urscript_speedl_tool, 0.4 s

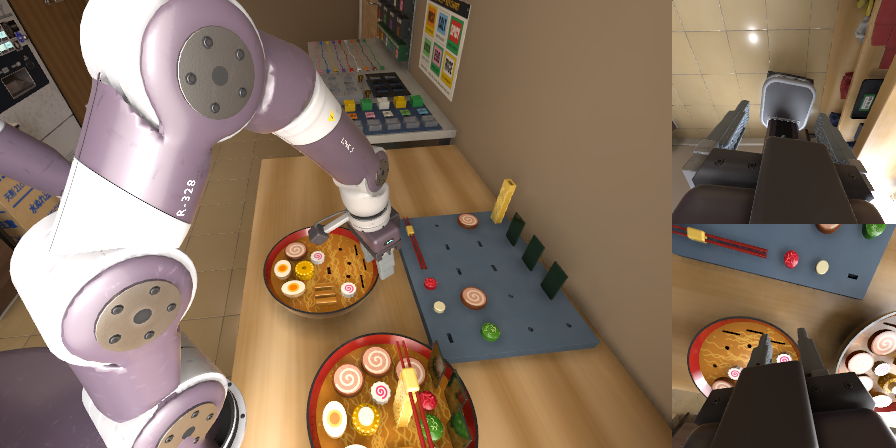R 65 464 408, 18 98 9, 48 -1 -88, 38. L -427 516 440, 0 100 0, 99 0 -10, 94. Base. Camera 594, -2 67 75, 100 3 0

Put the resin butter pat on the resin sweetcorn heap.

speedl(in_tool([0.133, 0.136, 0.118, 0.05, -0.33, -0.20]), a=5) # right
rq_move(151) # right
speedl(in_tool([0.000, 0.001, 0.000, 0.00, 0.00, 0.00]), a=5) # left
rq_move(0) # left
set_base([0.000, 0.000, 0.000])
